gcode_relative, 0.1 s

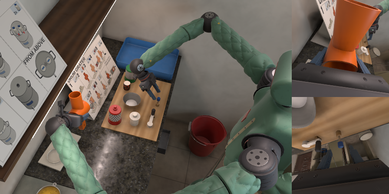R 629 -192 103, -64 0 -77, 0 -100 0, 54. L 891 208 214, 3 -83 -56, -97 -17 19, 78. Camera 356 923 1389, 19 -63 -76, -91 -40 10

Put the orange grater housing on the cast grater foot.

T2 G91 G1 X12.6 Y17.5 Z-2.7 A-1.9 B-2.6 C-0.7 S62.6
